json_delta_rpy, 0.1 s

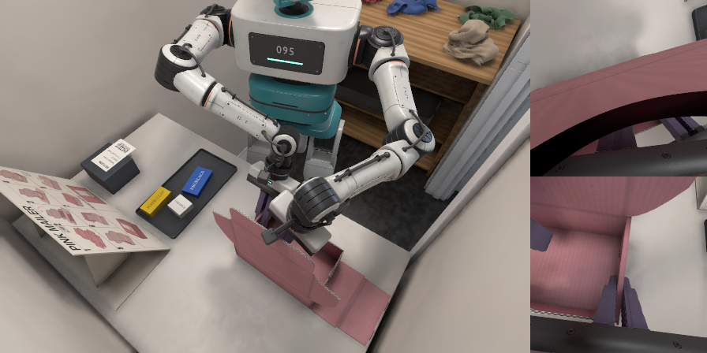R 500 34 31, 42 -15 -90, -33 -94 0, 9. L 566 117 104, -9 -24 -97, -45 -86 25, 0. Base. Camera 881 198 800, -56 -21 -80, -31 95 -3

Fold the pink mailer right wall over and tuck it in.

{"right": {"grip": 0.06}, "left": {"position": {"x": -3.4, "y": -20.7, "z": -2.3}, "rotation": {"roll": -1.6, "pitch": 0.7, "yaw": 1.9}}}
